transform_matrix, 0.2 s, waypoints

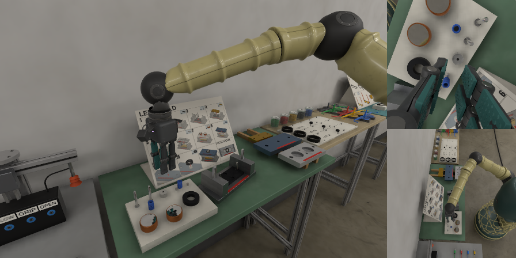R 725 192 152, 0 0 -100, 99 13 0, 24. Camera 264 410 475, 75 -54 -38, -59 -81 -2
matrix: -0.127 0.992 -0.002 0.725 0.992 0.127 0.000 0.192 0.000 -0.002 -1.000 0.152; gripper: 0.024

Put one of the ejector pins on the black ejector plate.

matrix: -0.127 0.992 0.004 0.734 0.992 0.127 0.005 0.241 0.005 0.005 -1.000 0.145
